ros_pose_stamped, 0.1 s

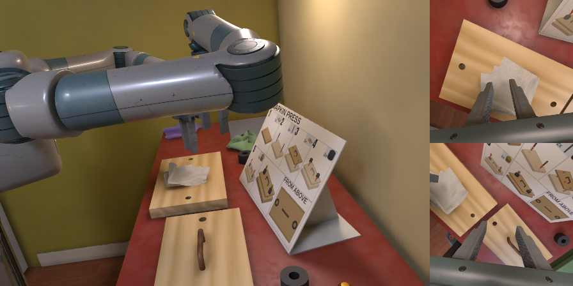R 507 -210 278, -1 0 -100, 16 -99 0, 61. L 552 54 127, 0 0 -100, 2 -100 0, 35. Base. Camera 71 -948 565, 47 81 -36, 83 -54 -14
right_pose: {position: {x: 0.5070, y: -0.2098, z: 0.2784}, orientation: {x: 0.997, y: 0.080, z: -0.004, w: 0.000}}
right_gripper: {position: 0.0610}
left_pose: {position: {x: 0.5524, y: 0.0541, z: 0.1270}, orientation: {x: 1.000, y: 0.011, z: 0.001, w: 0.000}}
left_gripper: {position: 0.0345}
base: {forward: 0.0000, left: 0.0000, turn_left: 0.000}

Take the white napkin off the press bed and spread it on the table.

right_pose: {position: {x: 0.5071, y: -0.2098, z: 0.2783}, orientation: {x: 0.997, y: 0.080, z: -0.004, w: 0.000}}
left_pose: {position: {x: 0.5572, y: 0.0487, z: 0.1191}, orientation: {x: 0.998, y: -0.063, z: 0.000, w: 0.000}}
